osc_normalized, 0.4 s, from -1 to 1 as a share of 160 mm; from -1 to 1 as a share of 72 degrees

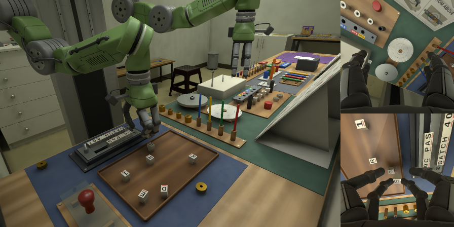R 422 -27 873, -2 0 -100, -100 1 2, 46, tips 18 -31 131, 18 31 130, -18 15 149, -18 -16 149. L 466 365 995, 0 0 -100, 57 -82 0, 126, tips 18 74 147, 18 -74 147, -18 -74 147, -18 74 147. Base. Camera 842 -270 1172, -69 57 -45, 65 76 -3

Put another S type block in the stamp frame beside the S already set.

[-0.335, -0.545, 0.001, -0.005, 0.046, 0.073, 0.27, 0.000, 0.000, 0.000, 0.000, 0.000, 0.000, 0.000, 0.000, 0.000, 0.000, 0.000, 0.000, -0.001, -0.003, 0.002, 0.000, 0.000, 0.000, -1.00, 0.000, 0.000, 0.000, 0.000, 0.000, 0.000, 0.000, 0.000, 0.000, 0.000, 0.000, 0.000, 0.000, 0.000, 0.000]
